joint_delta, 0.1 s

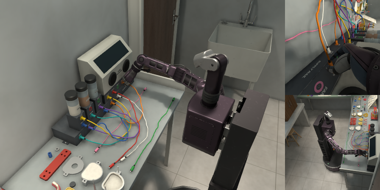R joints 69 40 -52 56 89 -71 -110, 658 -261 109, 62 -11 -78, -15 95 -26, 11, tips 14 23 104, 13 56 105, 6 37 57, -8 34 51, -18 33 46. Torso joints 663. Base. Camera -110 764 1012, 42 -67 -62, -85 -53 0

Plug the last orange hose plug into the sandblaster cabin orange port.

R485520500548490514546499t499500501i500499500m500499503r500500501l500499503 B500500500
